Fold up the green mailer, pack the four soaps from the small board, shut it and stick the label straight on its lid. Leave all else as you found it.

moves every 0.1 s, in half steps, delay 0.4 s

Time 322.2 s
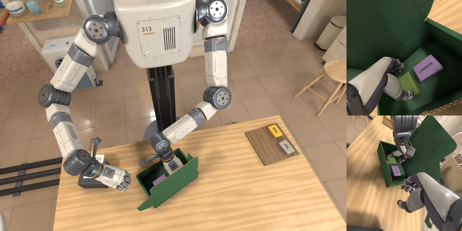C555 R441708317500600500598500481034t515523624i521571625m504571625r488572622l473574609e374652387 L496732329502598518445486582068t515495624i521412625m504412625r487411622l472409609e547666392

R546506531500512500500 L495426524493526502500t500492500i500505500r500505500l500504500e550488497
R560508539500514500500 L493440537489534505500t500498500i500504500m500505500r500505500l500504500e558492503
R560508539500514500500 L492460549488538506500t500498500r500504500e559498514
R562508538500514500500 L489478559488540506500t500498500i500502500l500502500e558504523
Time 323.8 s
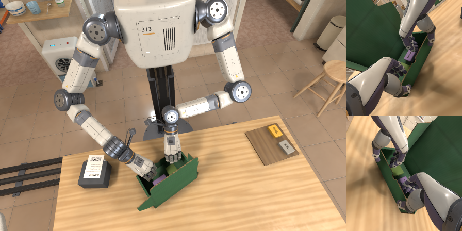C555 R466724332500600501593500462034t515523624i521571625m504572625r488572622l473574609e383664393 L492724350500600500498500600034t515478624i520429625m504428625r487428622l472426609e571667402

L500500500
hold
R498498499
hold
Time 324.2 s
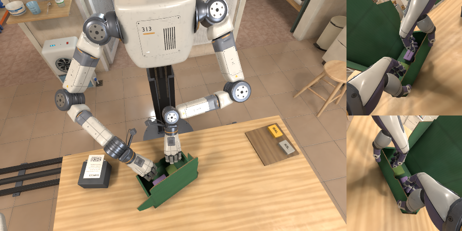C555 R466724332500600500593500462034t515523624i521571625m504572625r488572622l473574609e383664393 L492724350500600500498500600034t515478624i520429625m504428625r487428622l472426609e571667402

hold
hold
Rt500505500i500495500m500496500r500494500l500495500 Lt500495500i501505500m500505500r500506500l500505500
hold
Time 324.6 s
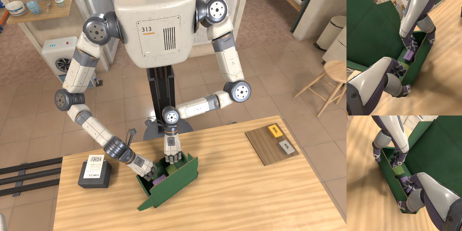C555 R465724332500600500593500462034t515523624i521571625m504572625r488572622l473574609e383664393 L492724350500600500498500600034t515478624i520429625m504428625r487428622l472426609e571667402

Rt500505500i500495500m500496500r500494500l500495500 Li500505500m500505500r500506500l500505500
Rt500505500i500495500m500496500r500494500l500495500 Lt500496500i500505500m500505500r500506500l500505500
Rt500504500i500495500m500496500r500494500l500495500 Lt500496500i500505500m500505500r500506500l500505500
Rt500504500i500495500m500496500r500494500l500496500 Lt500496500i500505500m500505500r500506500l500505500
Rt500504500i500495500m500496500r500494500l500496500 Lt500496500i500505500m500505500r500506500l500505500
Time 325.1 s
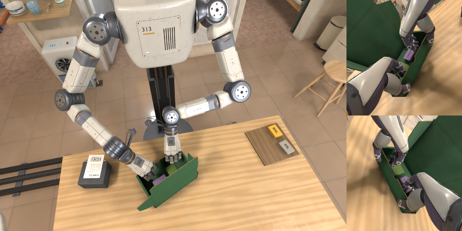C555 R465724332500600500593500462025t515527624i521566625m504568625r488566622l473569609e383664393 L492724350500600500498500600024t515473624i521434625m504433625r487434622l472431609e571667402

Rt500504500i500495500m500496500r500494500l500496500 Lt500496500i500505500m500505500r500506500l500505500
Rt500505500i500495500m500496500r500494499l500496500 Lt500496500i500502500m500505500r500506499l500505500
Rt500505500i500494500m500496500r500495499l500496500 Lt500496500i500500499m500505500r500505499l501505500
Rt499500500i500499500m500495501l500496500 Lt500496500m500505500l501505500
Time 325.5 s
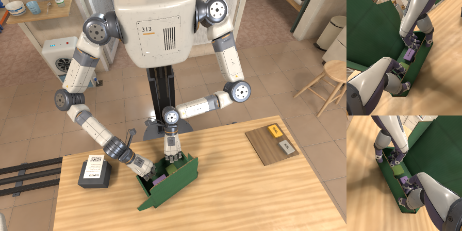C555 R465724332500600500593500462014t515532625i521560625m504563625r488558622l472564609e383664393 L492724350500600500498500600014t515469624i521440626m504440625r487442622l472438609e571667402

Rm500495500r500498500l500496500 Lt500495500m500505500l500505500
Rm500495500l500496500 Lt500497499i500503500m500500499l500503500
Rt500504499i499496499m500499499r500498500l500494500 Lt500494498i499506499m500499499
Rt500509498i499494498m500500499 Lm500499499
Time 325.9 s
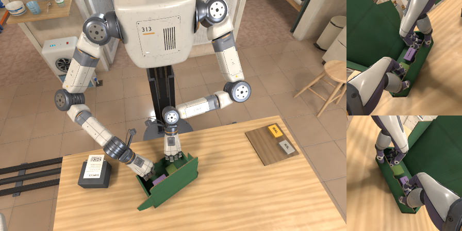C555 R466724332500600500593500462007t515535625i522557626m504557625r488552621l472558609e383664393 L492724350500600500498500600006t515464624i521441625m504446626r487449621l473444609e571667402

Rt500508498 Lt500496499m500501500r500501500l500501500
Li500504499
Rt500507498i500494498 Ll500501500
Rt500508498i500493498m500499500 Lt500495498r500501500l500501500
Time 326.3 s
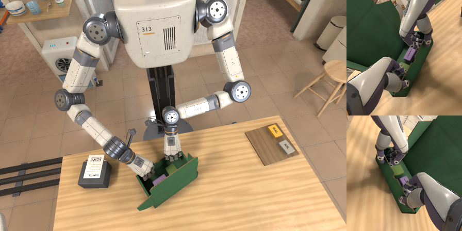C555 R465724332500600500593500462005t515536625i521557626m504554625r488550621l472552609e383664393 L492724350500600500498500600003t516463624i521442625m504447624r487449621l472447609e571667402

Rt500509497
Rt500510497i500492498
Rt500511496i499491497
Rt500511496m500499499
Lt499495499
Lt499494499i500505499
Lt499493498i500506498m500501500
Lt500492498
Lt500491497i500507498
Lt500490496m500501499
R502500501 L502500501i499508497
R507500508500502500500 L506500505500502500500t499490497i499509497m500501500r500501500l500501500
R513502517 L513500512m500501500
